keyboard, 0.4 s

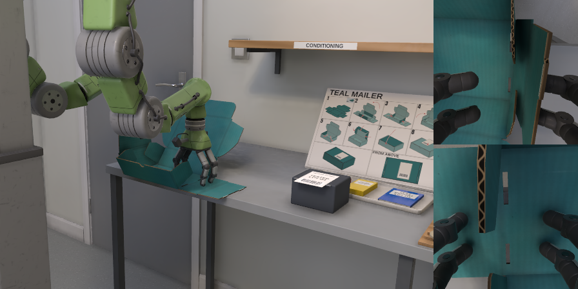R -57 393 1285, 1 100 2, -79 -1 61, 73, tips 18 -45 146, 18 45 146, -18 44 146, -18 -44 146. L -245 305 1411, 11 99 -8, -80 13 59, 49, tips 18 33 131, 18 -32 131, -18 -32 131, -18 33 131. Base. Camera 1211, 0 22 98, 100 -2 0

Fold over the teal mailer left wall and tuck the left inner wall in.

R> z6 L> d19 r1 s8 x1
